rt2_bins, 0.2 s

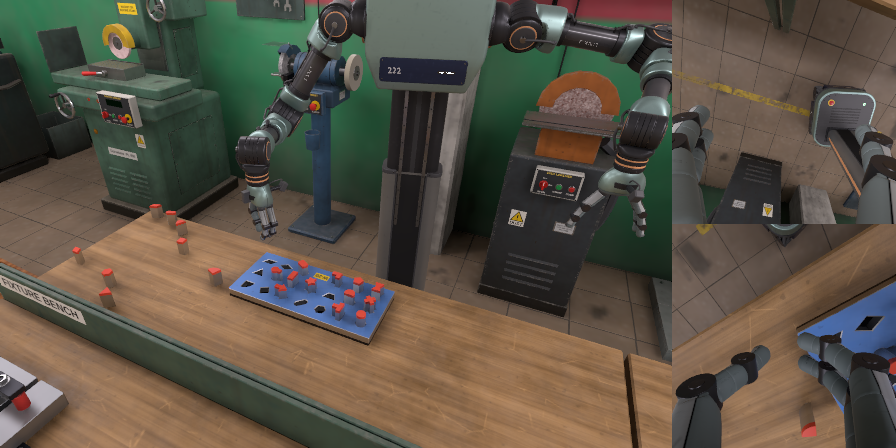R 404 -384 87, 0 0 -100, 66 75 0, 25, tips 0 -21 146, 12 20 147, -12 21 147. L 368 466 190, 0 0 -100, 0 -100 0, 126, tips 0 75 145, 12 -74 147, -12 -74 147. Base. Camera 1337 8 730, -83 -16 -53, -20 98 0

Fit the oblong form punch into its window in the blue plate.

0 125 120 128 128 128 124 223 128 132 126 128 124 127 128 125 127 128 128 128 128 128 128 0 128 128 128 128 128 128 128 128 128 128 128 128
